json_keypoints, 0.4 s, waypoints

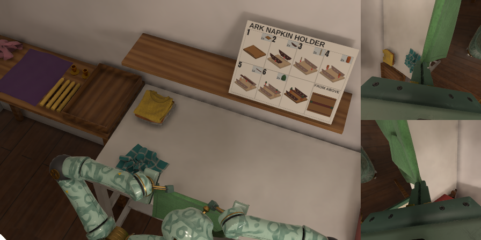R 368 -132 302, 54 0 -84, 84 0 54, 4. L 370 180 300, 53 0 -85, -85 0 -53, 3. Base. Camera -313 -194 1648, 58 24 -78, 38 -92 1
{"right": {"points": [303.8, -132.3, 403.0, 358.0, -132.1, 295.3, 377.9, -132.1, 308.0]}, "left": {"points": [305.9, 179.9, 401.2, 359.8, 179.8, 293.3, 379.6, 179.8, 305.8]}, "base": [0.0, 0.0, 0.000]}

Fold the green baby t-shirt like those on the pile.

{"right": {"points": [307.4, -132.4, 402.1, 362.4, -132.3, 294.9, 380.2, -132.3, 306.1]}, "left": {"points": [309.6, 179.8, 400.2, 364.0, 179.8, 292.7, 382.1, 179.8, 304.0]}, "base": [-4.4, -0.1, 0.000]}
